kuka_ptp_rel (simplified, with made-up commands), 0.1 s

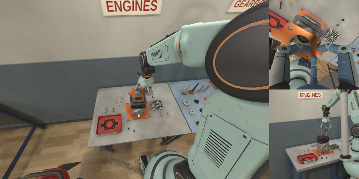R joints -11 11 110 -1 53 103, 418 80 262, 0 0 -100, -2 -100 0, 25, tips 0 -20 132, 19 9 132, -18 9 132. Torso joints 296. Base. Head -8 50. Camera 48 199 744, 64 -9 -77, -14 -99 0

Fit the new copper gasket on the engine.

PTP_REL {A1 0.06, A2 0.17, A3 -0.01, A4 0.02, A5 -0.14, A6 -0.07}
GRIP(10.2)
